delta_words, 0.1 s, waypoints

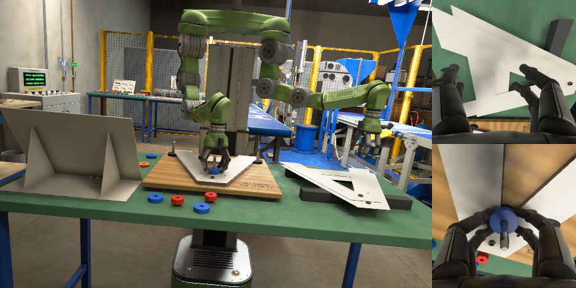R 19 340 1082, 0 100 0, 92 0 40, 36, tips 18 -26 146, 18 26 146, -18 26 146, -18 -26 146. L 640 242 1151, 0 100 0, -3 0 -100, 102, tips 17 35 151, 18 -83 142, -18 -83 142, -18 23 147. Base. Camera 402, 2 21 98, 100 -8 0

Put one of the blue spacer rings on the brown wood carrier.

R up 43 ccw 1 open 25t500485500i500515500m500515500r500485500 L near 1 close 1t500500500i500500500m500500500r500500500 B500500500
